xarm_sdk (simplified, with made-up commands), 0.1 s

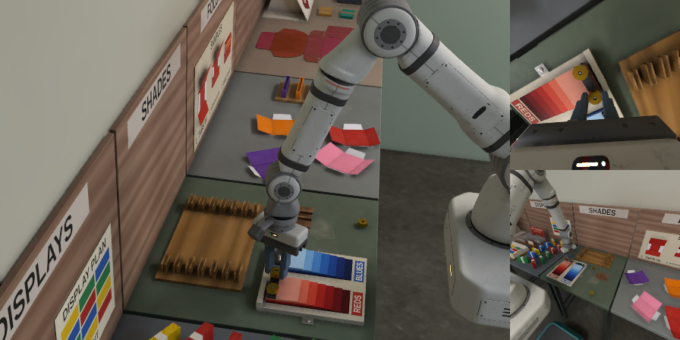R 522 70 52, 0 0 -100, 92 -38 0, 25. Base. Camera 413 1366 1067, 11 -85 -51, -99 -16 5
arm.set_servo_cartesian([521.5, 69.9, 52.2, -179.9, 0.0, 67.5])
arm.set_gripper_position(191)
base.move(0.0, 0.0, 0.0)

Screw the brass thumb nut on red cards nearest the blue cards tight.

arm.set_servo_cartesian([521.6, 69.8, 52.1, -179.9, 0.0, 38.7])
arm.set_gripper_position(1)
base.move(0.1, 0.0, 0.0)
